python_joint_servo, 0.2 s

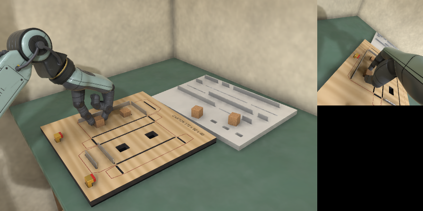R joints -14 -2 122 -14 -86 21, 536 76 41, 0 0 -100, 98 -19 0, 8, tips 20 39 148, 21 77 149, 8 54 75, -14 51 67. Torso joints 623. Base. Camera 176 -535 447, 61 63 -48, 70 -72 -5
arm.servo_j([-0.237, -0.027, 2.129, -0.252, -1.499, 0.372])
arm.gripper.move(0.008)
arm.move_thumb(0.020, 0.039, 0.148)
arm.move_index(0.021, 0.077, 0.149)
arm.move_middle(0.008, 0.054, 0.075)
arm.move_ring(-0.014, 0.051, 0.067)
torso.move(0.623)
base.move(0.000, 0.000, 0.000)

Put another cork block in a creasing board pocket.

arm.servo_j([-0.237, -0.031, 2.121, -0.252, -1.488, 0.375])
arm.move_thumb(0.020, 0.038, 0.148)
arm.move_index(0.021, 0.078, 0.149)
arm.move_middle(0.008, 0.053, 0.076)
